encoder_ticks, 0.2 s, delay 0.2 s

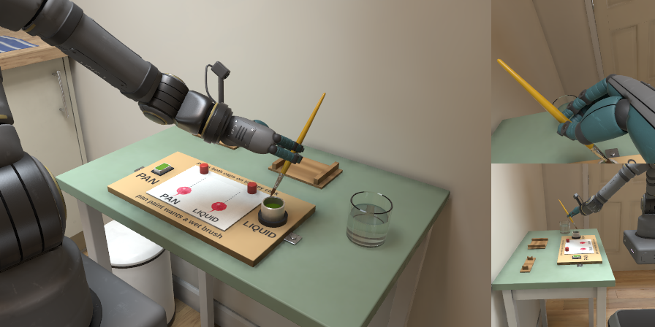R joints -80 31 -72 132 114 -38 23, 472 -87 939, 81 -30 -50, -34 -94 0, 4, tips 13 34 105, 18 50 106, 4 51 105. Torso joints 479. Base. Camera -77 -404 1248, 71 53 -47, 60 -80 1
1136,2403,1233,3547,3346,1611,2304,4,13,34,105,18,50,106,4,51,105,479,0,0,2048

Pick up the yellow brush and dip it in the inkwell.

1166,2469,1273,3549,3342,1647,2379,0,14,49,99,17,42,103,4,45,103,479,0,0,2048
